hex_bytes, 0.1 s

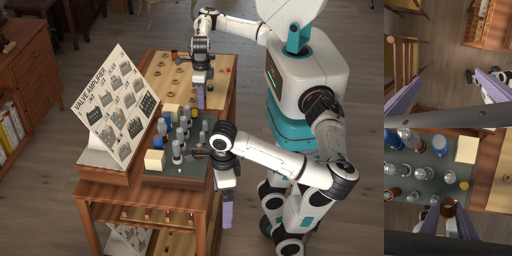R -4 1058 1388, 0 100 1, 18 -1 98, 32. L 45 985 817, 0 100 0, -13 0 99, 128. Base. Camera 1233, -3 65 76, 100 4 0

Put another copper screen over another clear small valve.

7D96D37D0800800800D36800800800800800800000800800800
